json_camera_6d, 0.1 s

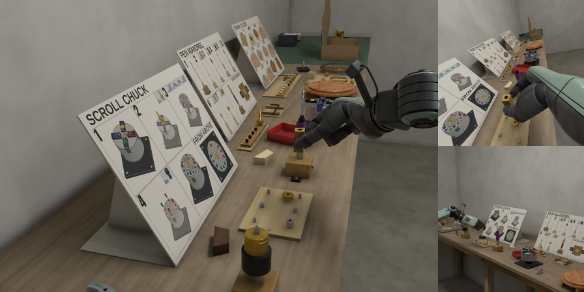R 168 -14 850, -73 50 46, 31 -36 88, 4, tips 19 39 148, 22 71 150, 8 54 76, -14 51 68. Base. Camera 468, -2 -92 -38
{"arm": {"position": [0.168, -0.014, 0.850], "rotation": [-0.607, -0.788, -0.108, 0.308, -0.358, 0.882], "gripper": 0.004, "thumb": [0.019, 0.039, 0.148], "index": [0.022, 0.071, 0.150], "middle": [0.008, 0.054, 0.076], "ring": [-0.014, 0.051, 0.068]}, "base": [0.000, 0.000, 0.000]}

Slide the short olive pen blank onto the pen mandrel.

{"arm": {"position": [0.174, -0.064, 0.867], "rotation": [-0.603, -0.790, -0.111, 0.311, -0.361, 0.879], "gripper": 0.000, "thumb": [0.021, 0.055, 0.143], "index": [0.024, 0.056, 0.145], "middle": [0.008, 0.054, 0.076], "ring": [-0.014, 0.051, 0.068]}, "base": [0.000, 0.000, 0.000]}
